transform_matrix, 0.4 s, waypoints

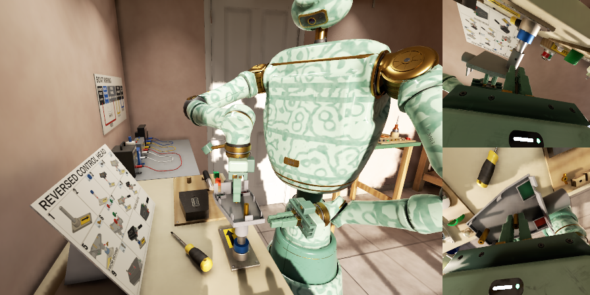R 390 -8 155, 1 0 -100, -65 -76 -1, 11. L 330 78 92, 90 -44 0, 43 88 -19, 7. Base. Camera 764 395 455, -60 -75 -28, -78 62 -1
right matrix: 0.758 -0.653 0.012 0.390 -0.653 -0.758 0.000 -0.008 0.009 -0.008 -1.000 0.155; gripper: 0.011
left matrix: -0.086 0.427 0.900 0.330 -0.167 0.884 -0.436 0.078 -0.982 -0.188 -0.005 0.092; gripper: 0.007
base: 0.000 0.000 0.000

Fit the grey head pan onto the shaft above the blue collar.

right matrix: 0.759 -0.650 0.013 0.390 -0.651 -0.759 0.001 -0.008 0.009 -0.009 -1.000 0.155; gripper: 0.000
left matrix: -0.036 0.436 0.899 0.347 -0.019 0.899 -0.437 0.100 -0.999 -0.033 -0.024 0.084; gripper: 0.000
